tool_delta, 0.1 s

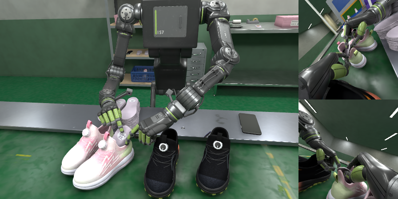R -112 420 574, 39 58 -72, -4 -77 -64, 0, tips 17 41 124, 17 53 125, 7 45 63, -10 43 56, -22 42 51. L -30 466 547, -24 97 -7, 92 25 30, 0, tips 33 -78 95, 28 -109 122, 5 -40 64, -10 -38 59, -22 -38 54. Camera 513, -1 46 89, 100 3 0

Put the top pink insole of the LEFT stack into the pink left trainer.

R494496505499498496500t505527487i504472485m500500500r500499500l500500500 L500506508496500500500t501499500i499513503m500500500r500500500l500500501
